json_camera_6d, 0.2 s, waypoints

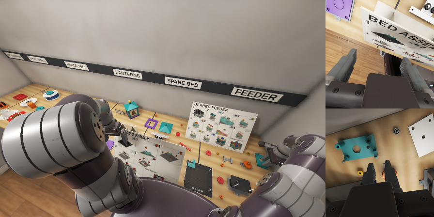R 632 330 668, 0 73 68, -39 63 -67, 22. L -245 161 569, 0 72 69, 100 6 -6, 94. Base. Camera 1581, 0 -73 -69
{"right": {"position": [0.632, 0.330, 0.668], "rotation": [0.919, 0.268, -0.289, -0.394, 0.629, -0.670], "gripper": 0.022}, "left": {"position": [-0.245, 0.161, 0.569], "rotation": [0.088, -0.691, 0.718, 0.996, 0.065, -0.060], "gripper": 0.094}, "base": [0.000, 0.000, 0.000]}

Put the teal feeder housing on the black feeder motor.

{"right": {"position": [0.637, 0.341, 0.684], "rotation": [0.919, 0.268, -0.289, -0.394, 0.630, -0.670], "gripper": 0.022}, "left": {"position": [-0.244, 0.161, 0.569], "rotation": [0.096, -0.690, 0.717, 0.995, 0.069, -0.067], "gripper": 0.094}, "base": [0.000, 0.000, 0.001]}
